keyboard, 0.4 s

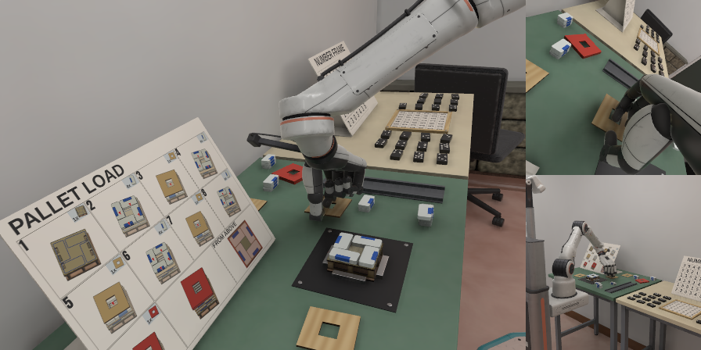R 98 452 752, -1 100 0, 48 1 88, 9, tips 25 43 155, 25 85 157, 9 61 94, -14 58 84, -30 58 76. Base. Camera 483, -4 42 91, 100 9 0

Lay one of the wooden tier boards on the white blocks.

> d15 r23 s100 q2 x9 middle 0 1 -2 ring 0 1 -2 little -1 1 -3
